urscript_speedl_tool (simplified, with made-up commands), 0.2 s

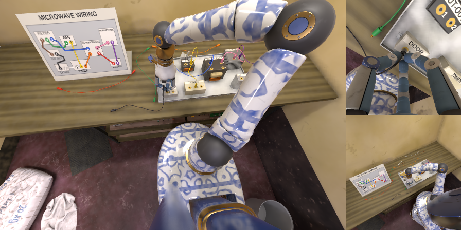R -30 532 385, -1 100 -8, 95 4 31, 4, tips 0 -12 147, 7 6 147, -8 5 147. Base. Head -7 66. Camera 1454, 0 91 41, 100 0 0

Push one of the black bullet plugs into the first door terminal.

speedl(in_tool([0.000, 0.000, -0.004, 0.00, 0.00, 0.00]), a=5)
rq_move(255)
set_thumb([0.000, -0.005, -0.004])
set_index([0.007, -0.007, -0.002])
set_middle([0.023, -0.016, 0.002])
set_base([0.000, 0.000, 0.00])
set_head([0.00, 0.00])
